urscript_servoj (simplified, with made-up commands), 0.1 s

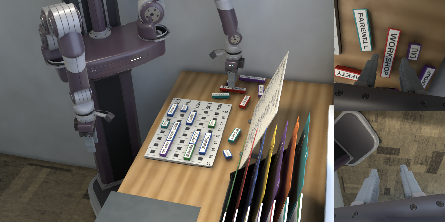R joints 0 51 8 133 0 -12 116, 317 -187 78, 0 0 -100, 90 -43 0, 42. L joints 70 23 72 70 -1 16 -22, 170 494 44, -1 0 -100, -73 68 0, 42. Torso joints 809. Base. Camera 1584 -374 1106, -75 29 -59, 41 91 -8
right: servoj([-0.0020, 0.8823, 0.1390, 2.3225, -0.0048, -0.2030, 2.0218])
right: rq_move(141)
left: servoj([1.2224, 0.3966, 1.2507, 1.2196, -0.0212, 0.2777, -0.3773])
left: rq_move(141)
set_torso([0.809])
set_base([0.000, 0.000, 0.0000])

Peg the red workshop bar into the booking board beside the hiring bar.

right: servoj([-0.0026, 0.8821, 0.1388, 2.3225, -0.0038, -0.2026, 2.0216])
left: servoj([1.2233, 0.4559, 1.2538, 1.1814, -0.0250, 0.2532, -0.3745])
set_base([0.000, 0.000, -0.0005])
